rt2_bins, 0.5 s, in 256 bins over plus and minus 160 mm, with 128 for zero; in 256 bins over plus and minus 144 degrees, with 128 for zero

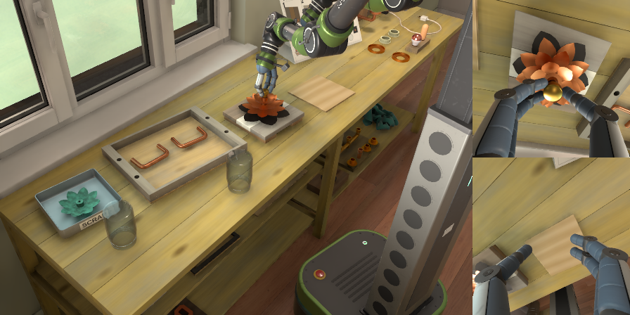R 675 -212 169, 0 0 -100, -31 -95 0, 59, tips 0 -39 145, 12 38 147, -12 37 147. L 567 106 132, -1 -1 -100, -31 95 -1, 22, tips 0 24 144, 12 -14 146, -12 -16 147. Base. Camera -541 1098 1059, 60 -47 -64, -61 -79 1

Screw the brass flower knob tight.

0 128 128 128 128 128 128 134 128 128 128 128 128 128 128 128 128 128 129 128 128 128 78 240 128 128 128 128 128 128 128 128 128 128 128 128
